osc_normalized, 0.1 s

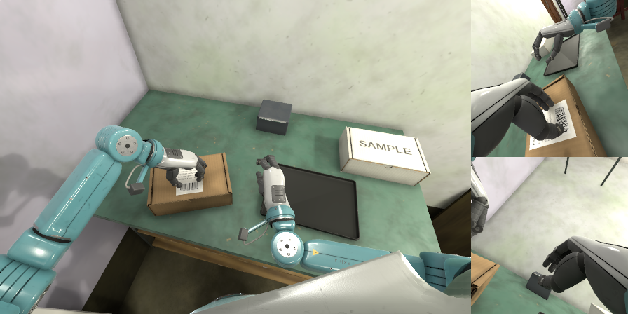R 425 -175 121, 85 -2 -53, 50 -28 82, 18, tips 15 30 124, 22 63 125, 4 63 125. L 453 26 100, 1 0 -100, -19 98 0, 40, tips 15 -19 124, 21 -74 126, 4 -75 125. Base. Head -15 52. Camera 111 -19 614, 60 -16 -79, -26 -97 0

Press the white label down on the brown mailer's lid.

[0.000, 0.000, 0.000, 0.000, 0.000, 0.000, 0.62, 0.000, 0.000, 0.000, 0.000, 0.000, 0.000, 0.000, 0.000, 0.000, -0.001, 0.000, -0.025, 0.000, 0.000, 0.000, 0.15, 0.000, 0.000, 0.000, 0.000, 0.000, 0.000, 0.000, 0.000, 0.000, 0.000, 0.000, 0.000, 0.000, 0.000]
